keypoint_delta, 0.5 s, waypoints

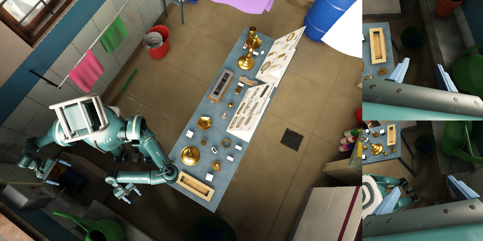R -776 1262 90, 58 77 -28, -45 0 -89, 110. L -351 1293 -40, 37 78 -51, -80 -1 -60, 61. Base. Camera 2437, -6 95 31, 100 6 0

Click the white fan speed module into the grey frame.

R500500500 L606565540583508547505507603 B500500500
